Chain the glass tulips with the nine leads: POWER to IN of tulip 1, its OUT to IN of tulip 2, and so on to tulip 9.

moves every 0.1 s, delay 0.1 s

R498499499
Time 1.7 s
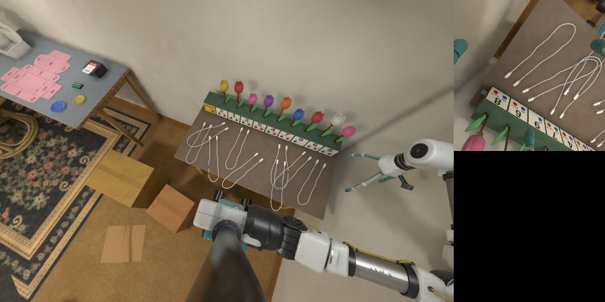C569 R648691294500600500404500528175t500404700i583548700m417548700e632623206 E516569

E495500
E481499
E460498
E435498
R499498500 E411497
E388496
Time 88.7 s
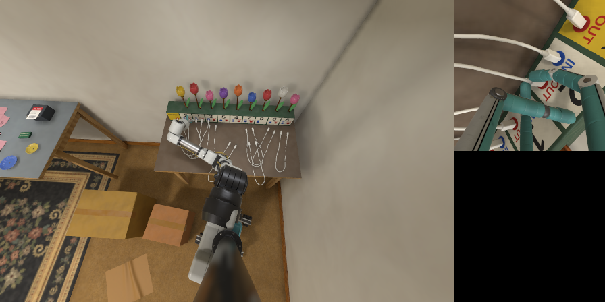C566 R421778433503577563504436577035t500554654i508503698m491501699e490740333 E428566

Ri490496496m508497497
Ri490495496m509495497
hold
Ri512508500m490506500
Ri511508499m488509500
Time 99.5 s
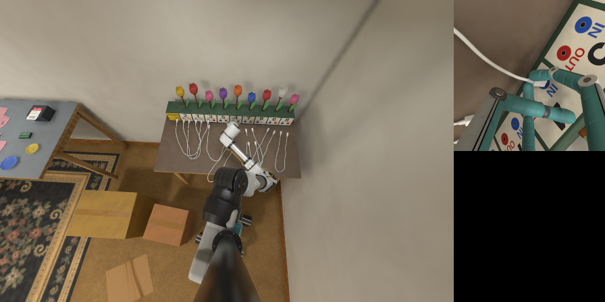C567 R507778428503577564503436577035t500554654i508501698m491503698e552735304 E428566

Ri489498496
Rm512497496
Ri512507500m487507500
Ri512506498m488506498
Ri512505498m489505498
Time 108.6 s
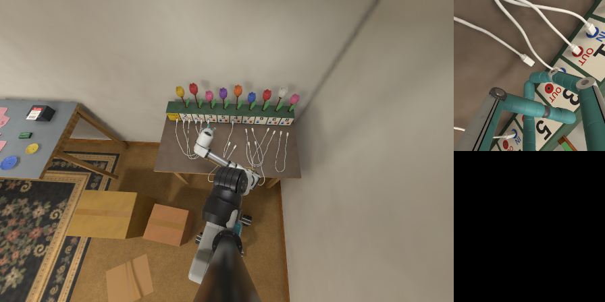C567 R463772411498576565498435576033t500554654i506504699m493503699e532744310 E428566

Ri505503500m495503500
Ri505503500m495503500
Ri504502500
Rm498501500
hold
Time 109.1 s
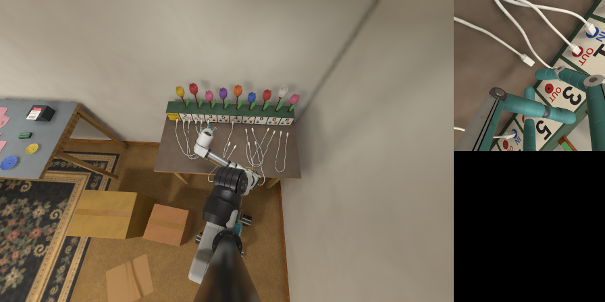C567 R463772411498576565498435576045t500554654i514508699m486508699e532744310 E428566

hold
Ri496498501m504498501
hold
Ri495498501m504497501
Ri494497499m506496499
Ri494497499m506497499
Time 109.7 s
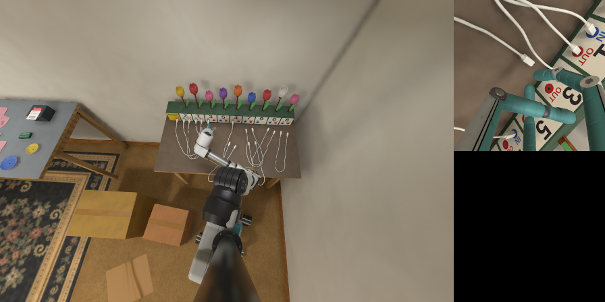C567 R463772411498576565498435576039t500554654i511506701m489506700e532744310 E428566

Ri496497499
Rm502499500
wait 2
R497505507500506500500
R494511516500512500500
R491518524499518500500
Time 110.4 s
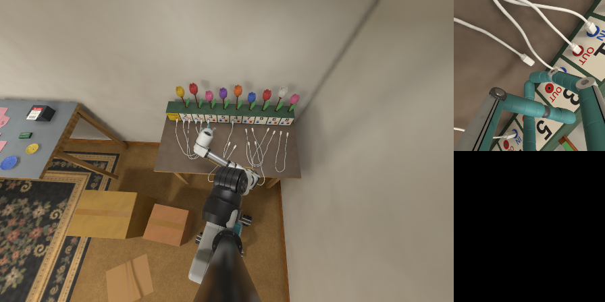C567 R463773412500576565500435576032t500554654i506503699m494503700e531744310 E428566

R490521526499520500500
R493523519500515500500
R496523510e483502507
R499517503
R501509500500501500500
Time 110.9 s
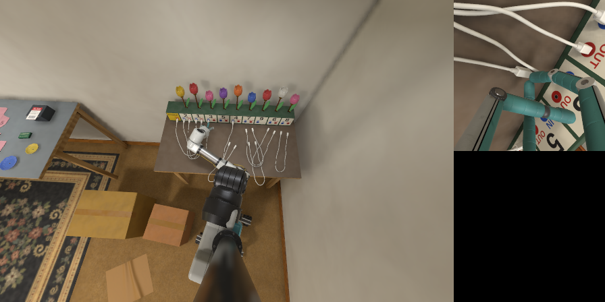C567 R461782420513577563516436575032t500554654i506503700m494503700e517747314 E428566

hold
hold
hold
R502499499
R508499499m501499499
R515500498m502499499
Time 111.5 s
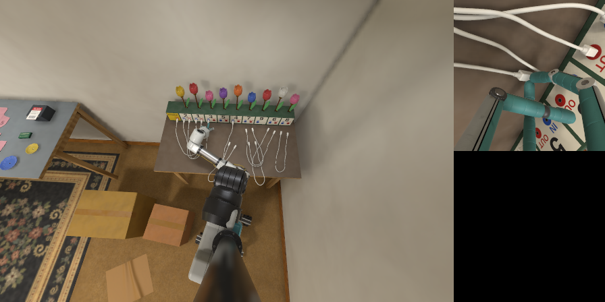C567 R461783420514577562516436575032t500554654i506504700m494504700e516747315 E428566

R521500498i498498500
R522500498m501499499
R517500498501500500500i495496499
Ri493496498m500499500
Ri492495497m499500501
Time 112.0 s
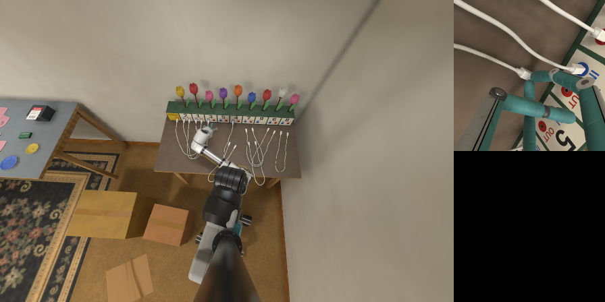C567 R467783420513577563516436575032t500554654i507504701m495503699e521746312 E428566

hold
Rm501500501
hold
R500496499
R500485498
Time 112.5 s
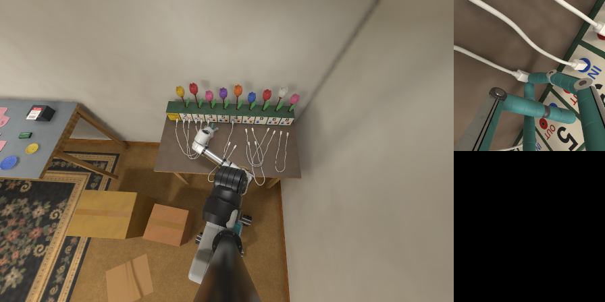C567 R468783420514576563516435574032t500554654i504502699m492505701e522746312 E428566

R499472496499501500500
R498466488i504503501m503499498
R496467481m502499498
R497478482i503503501
hold
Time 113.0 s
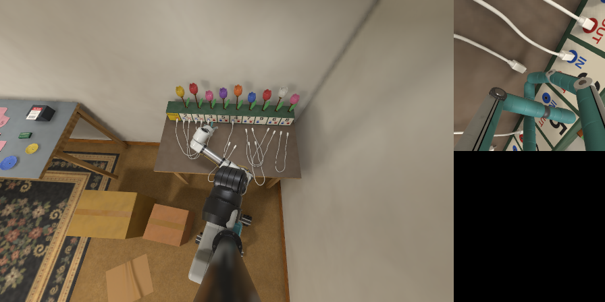C567 R468775417514577563516436575031t500554654i505502699m494503700e521746312 E428566

hold
hold
R500498499
R500497499501499500500
hold
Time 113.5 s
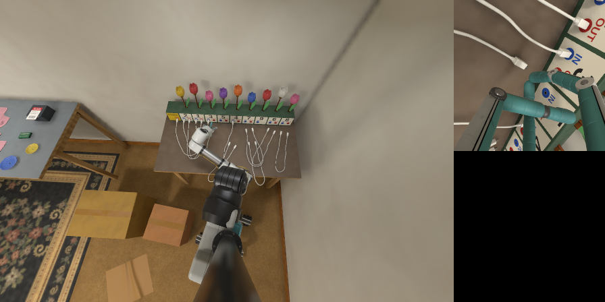C567 R467772414514577562517436575032t500554654i506503700m494503699e520747312 E428566

R500497499
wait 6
R501498498
hold
hold
R501499499
hold
hold
Ri504503499m496503499
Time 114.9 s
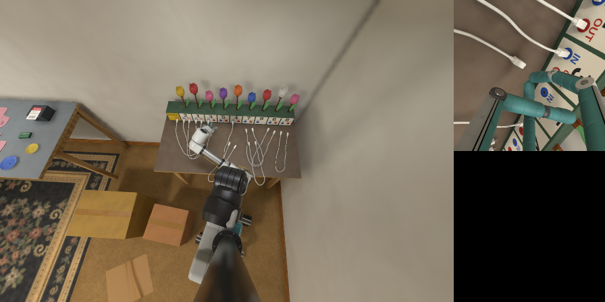C567 R467771415514576563516435575032t500554654i506503700m494503699e521747311 E428566

hold
Ri504503500m495503500
Ri506504501m493504501
Ri506503501m495503501
hold
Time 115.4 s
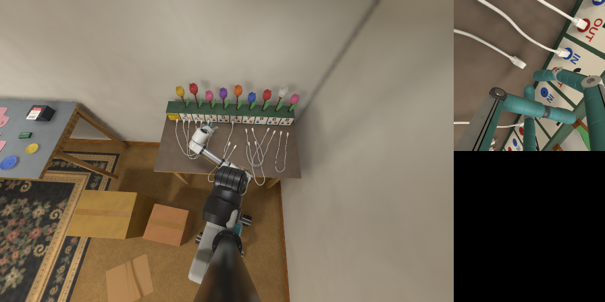C567 R467771415514576563516435575040t500554654i511506699m488507699e521747311 E428566

hold
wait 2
R499508499500506500500
R497518500500512501500
R495528500500517501500
R495531500500518500500
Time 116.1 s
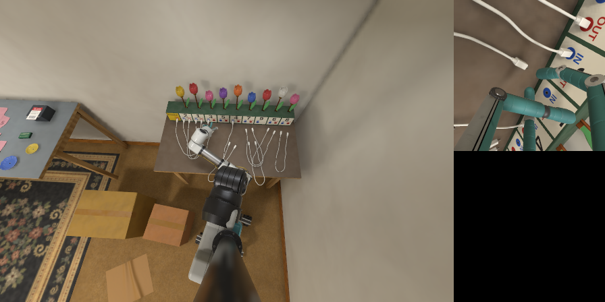C567 R467774415517576562520436574046t500554654i515509700m485509699e518747311 E428566

R496530499500513500500
R498526499
R500518498e499500500
hold
hold
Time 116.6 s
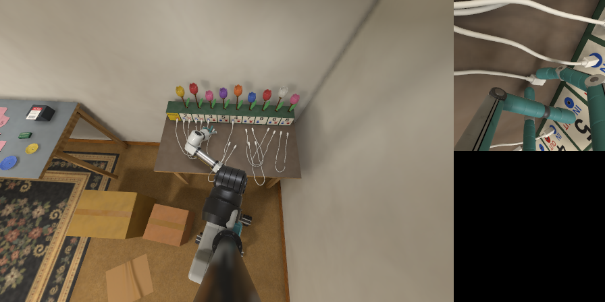C567 R467785415527577559532436570046t500554654i515509700m485509699e510749309 E428566

hold
hold
hold
Ri492496498m508496498
hold
Ri492496498m507496498
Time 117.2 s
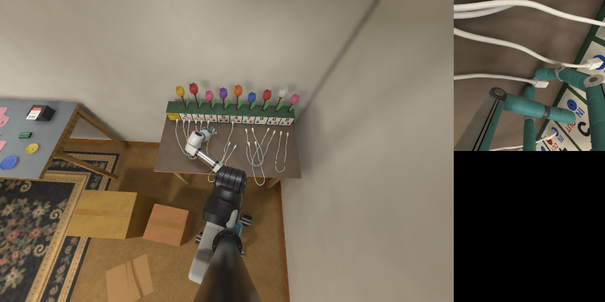C567 R467786415526577559532436570040t500554654i512507699m489507699e511749309 E428566

Ri493496499m506496499
Ri493496498m506496499
Ri492496497m507496498
Ri490496496m509496496
Rm510496496
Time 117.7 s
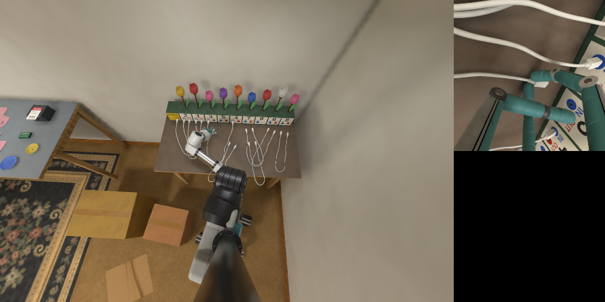C567 R467786415526577559532436570035t500554654i508504699m492504699e511749310 E428566

Ri489498496m511497496
Rm511499496
hold
hold
R501488500500498500500
R502475501500497500500
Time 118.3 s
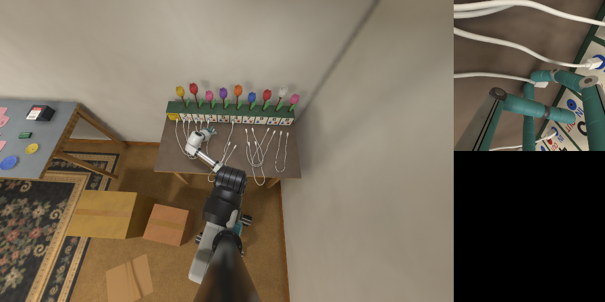C567 R467786415526577559532436570035t500554654i508504698m492504698e511749310 E428566

R502462503500495500500
R503458504500493500500
R504466505500489500500
R507477507500485500500e527493509
R509489508500481500500e537491506
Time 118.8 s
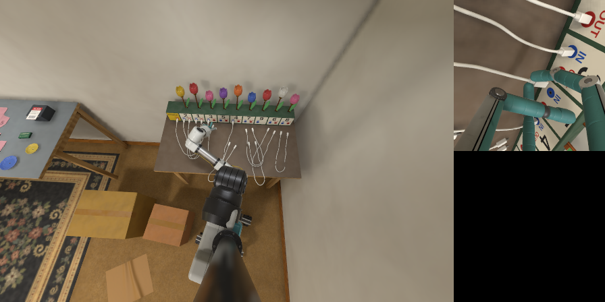C567 R467775416522577560526436572035t500554654i509504698m492504698e513748312 E428566

R509495510500479500500e541490505
R508501512500481500500e537490504
R507506513500485500500
R505512517501490500500
R504518518
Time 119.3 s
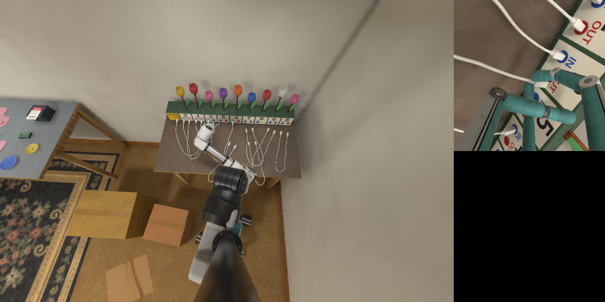C567 R469773421506577564507436577035t500554654i509504698m492504698e526744314 E428566

R502515514
R501509508
R500502502500500501500
hold
hold
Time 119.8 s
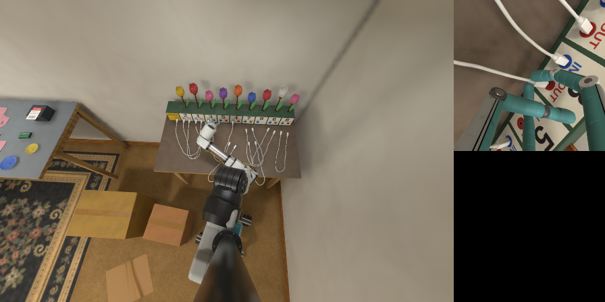C567 R469778426503577564503436577035t500554654i509504698m492504698e528743315 E428566

hold
R501499499
hold
R501499500
R501499501
R501499502
R500498502
R500498502
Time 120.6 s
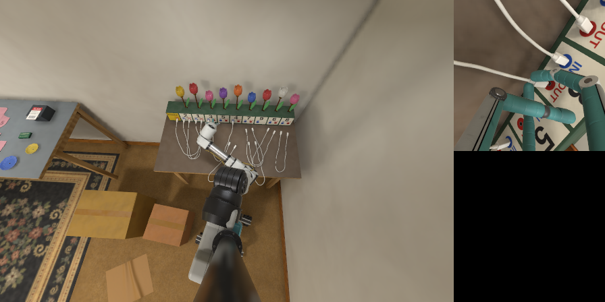C567 R469778427503577564504436577035t500554654i509504698m492504698e528743315 E428566

R500498502
R501498503
R501497503
R501496506
R501496509
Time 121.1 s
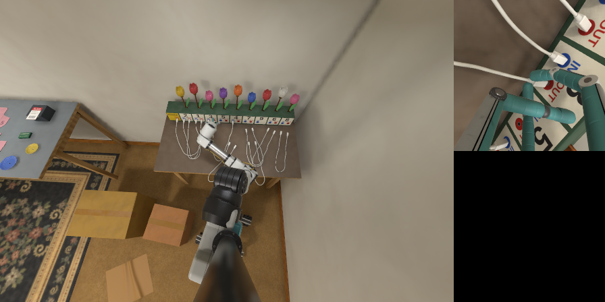C567 R470778428503577564504436577035t500554654i509502698m492503698e528743316 E428566

R501496512
R501496514
R501496515
R501496516i490506499m510506499
R501497513i491507499
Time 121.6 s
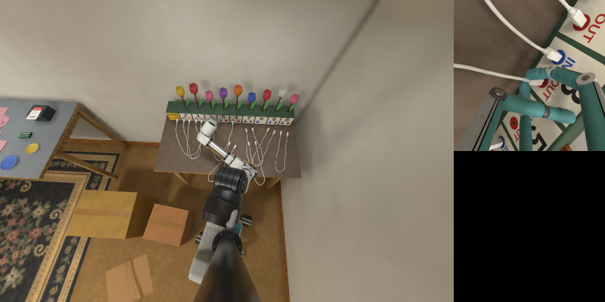C566 R470777432503577564504436577035t500554654i508496696m491498696e527742320 E428566

R501497508i491509500m509509500
R501500497i492512500m508511500e503499498
R500502487m507512501e505502491
R500502486e505502490
R500500489
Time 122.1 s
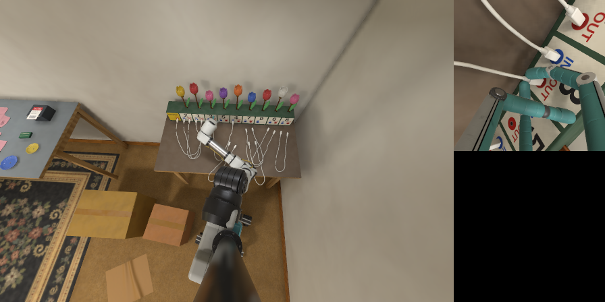C566 R470778432503577563504437577035t500554654i509498697m492499697e528742321 E428566

Ri491502498m507502499
Ri490499497m508499498
Ri490498496m510498496
Ri490497496
Ri510506500m490506500
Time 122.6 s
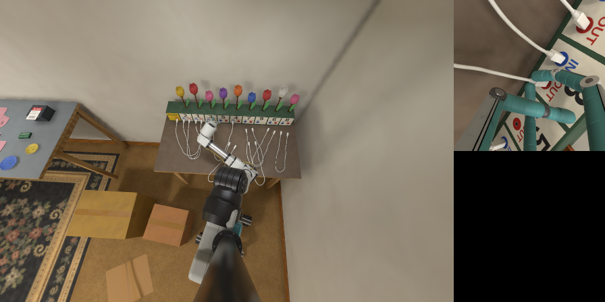C567 R470778429503577564504436577036t500554654i509505699m492506699e528743317 E428566

Ri513508499m486508500
R500498498m485508500
Ri504502501m495501501
Ri496498502m503497501
Ri494497501m506496501
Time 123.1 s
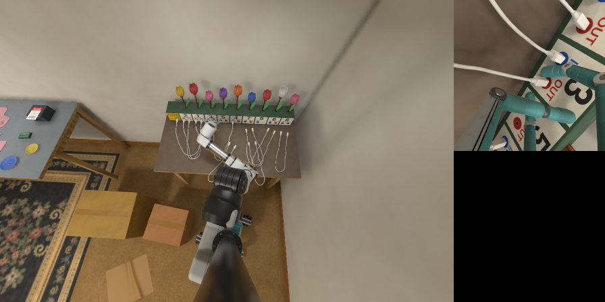C567 R470778429503577564504436577056t500554654i521512698m479513698e528743317 E428566

hold
Ri498499500
hold
hold
R501488494500503500500
R503479487500506500500
